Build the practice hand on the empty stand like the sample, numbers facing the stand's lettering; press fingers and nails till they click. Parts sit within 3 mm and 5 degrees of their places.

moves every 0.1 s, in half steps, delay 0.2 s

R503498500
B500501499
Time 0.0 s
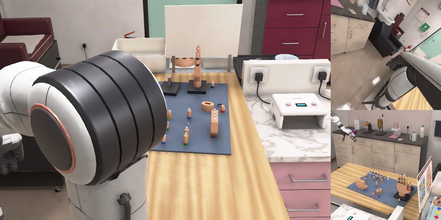C530 R398648415500600500462500592136t521485675i530648677m506649678r482650673l460647646e485542321

B501504497
R500500500 B502507493
B503511490
B504515486
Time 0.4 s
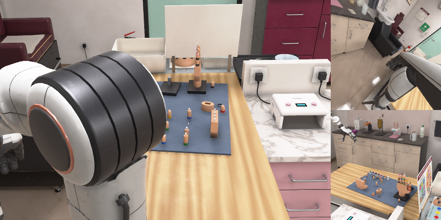C530 R398648415500600500462500593136t521485675i530648677m506649678r482650673l460647646e485542321

B505519483
B506522480
B507526476
B508529473
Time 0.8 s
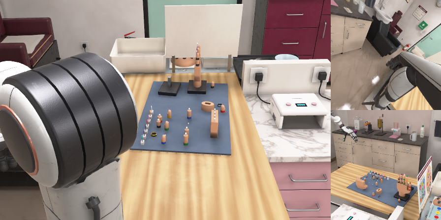C530 R395648418500600500467500594136t521485675i530648677m506649678r482650673l460647646e479542320

B509532470
B510536467
B511539464
B512542461
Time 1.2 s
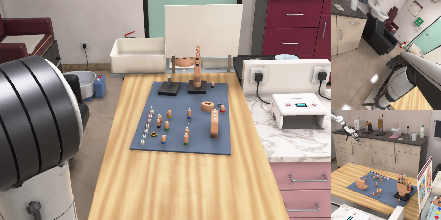C530 R391648424500600500475500597136t521485675i530648677m506649678r482650673l460647646e466542320

B513545459
B514548456
B515550453
B516553451
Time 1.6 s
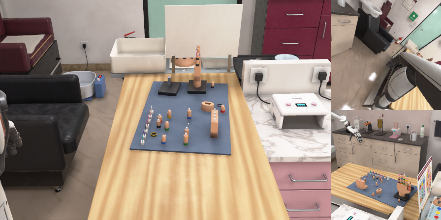C530 R386648433500600500487500599136t521485675i530648677m506649678r482650673l460647646e449542320

B516555449
B517558446
B518560444
B519562443
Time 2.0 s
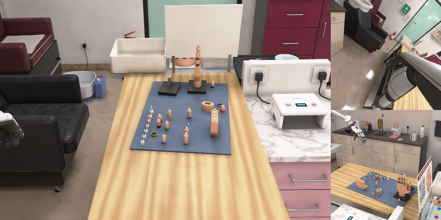C530 R381648446500600500502500600136t521485675i530648677m506649678r482650673l460647646e426542324

B519563441
B520566438
B521567438
B522568437
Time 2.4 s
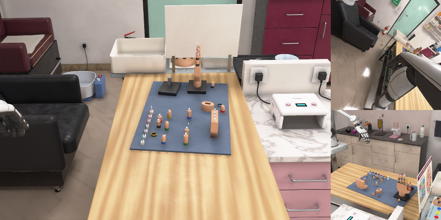C530 R378648460500600500520500598136t521484675i530648677m506649678r482650673l460647646e401542333

B522569435
B522570435
B522572433
B522571433
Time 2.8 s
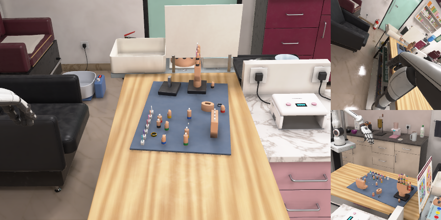C530 R377648477500600500539500592136t521484675i530648677m506649678r482650673l460647646e376542347

B523572433
B523572433
B523573432
B523572432
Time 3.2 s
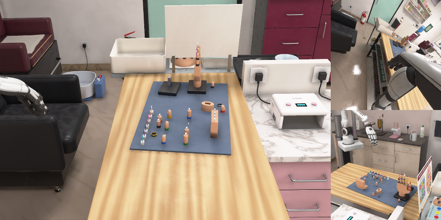C530 R380648495500600500556500583136t521484675i530648677m506649678r482650673l460647646e352542368

B523572432
B522570434
B522571434
B522570436
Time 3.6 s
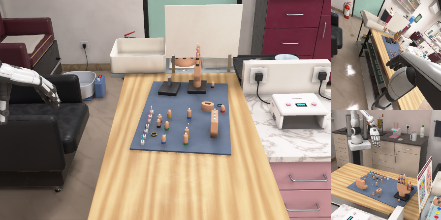C530 R387648511500600500572500569136t521484675i530648677m506649678r482650673l460647646e334542392

B521568437
B521568436
B520566438
B520565439
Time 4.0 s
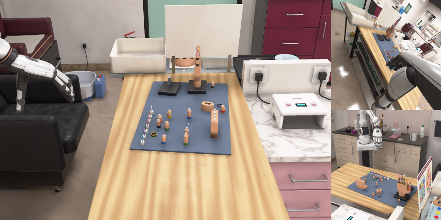C530 R396648525500600500584500554136t521484675i530648677m506649678r482650673l460647646e320542420

B519562442
B519560444
B518559445
B517556448
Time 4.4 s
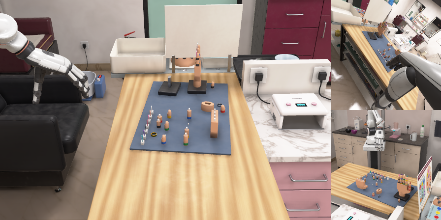C530 R407648536500600500593500537136t521484675i530648677m506649678r482650673l460647646e313542447

B516554450
B515552452
B514549454
B513546457
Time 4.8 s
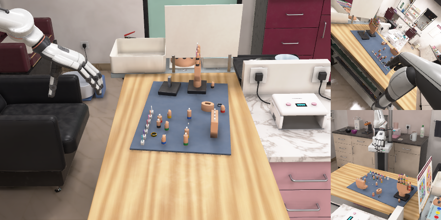C530 R418648545500600500597500522136t521484675i530648677m506649678r482650673l460647646e312542471

B512543460
B512540463
B511537466
B510534469
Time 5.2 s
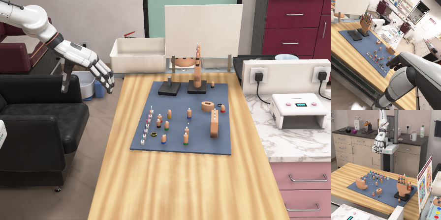C530 R428648550500600500600500510136t521484675i530648677m506649678r482650673l460647646e313542491

B508531472
B507527474
B506524478
B505520482
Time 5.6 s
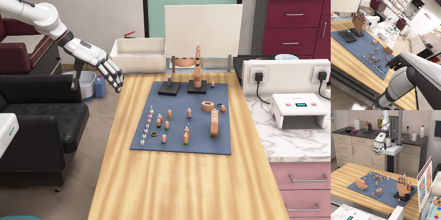C530 R436648553500600500600500500136t521484675i530648677m506649678r482650673l460647646e316542506

B504516485
B504512488
R497498497 B503509491
B501506495
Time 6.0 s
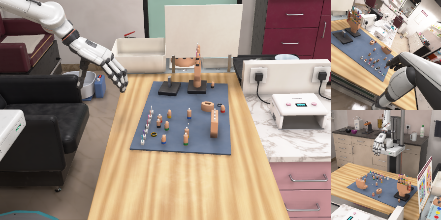C530 R440648554500600500600500495136t521484675i530648677m506649678r482650673l460647646e318542514

hold
hold
hold
hold
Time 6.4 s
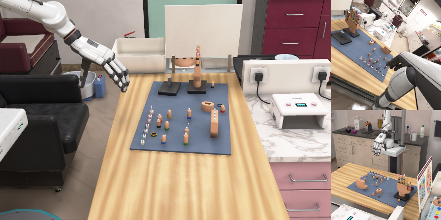C530 R441648554500600499600500494136t521484675i530648677m506649678r482650673l460647646e318542517

hold
B501501500
B503507500
B508517500
B513528500
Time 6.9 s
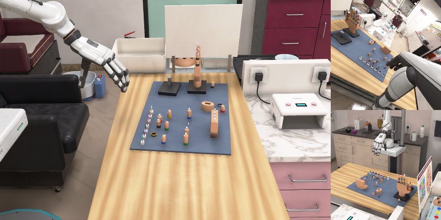C530 R441648554500600500600500494136t521484675i530648677m506649678r482650673l460647646e319542517

B518538500
B521546500
B523551500
B526555499
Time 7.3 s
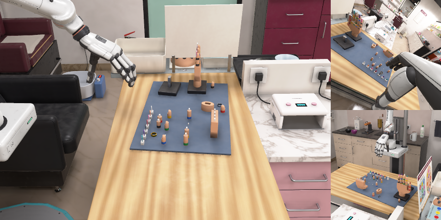C530 R448648567500600500600500494136t521484675i530648677m506649678r482650673l460647646e324542527

B527558499
B527559500
B527558500
B526555500
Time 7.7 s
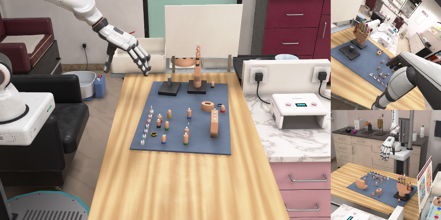C530 R461648591500600500600500494136t521484675i530648677m506649678r482650673l460647646e337542550

B523549500
B519541500
B515533499
B511524499
